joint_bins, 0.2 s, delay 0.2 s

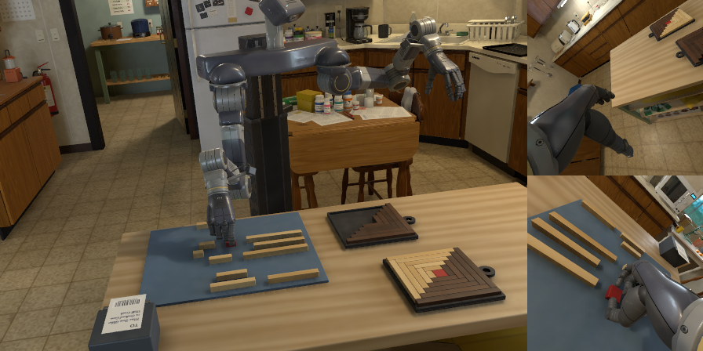R joints 25 23 7 102 8 -89 -13, 483 -395 18, 1 3 -100, 96 -30 0, 13, tips 17 27 107, 17 65 108, 6 43 68, -9 41 60, -21 40 54. L joints 90 86 -47 101 88 -97 8, 393 432 284, 0 0 -100, -100 0 0, 96, tips 15 12 123, 21 -106 124, 4 -106 125, -13 -107 122, -28 -104 102. Torso joints 551. Base. Camera 1614 -761 696, -85 36 -38, 42 90 -8

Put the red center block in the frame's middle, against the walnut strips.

128 134 128 131 127 119 130 0 128 128 128 128 128 128 128 129 127 127 129 127 128 128 128 128 128 128 128 128 128 128 255 128 128 128 128 128 128 128 128 128 128 128 128 128 128 128 128 128 128 128
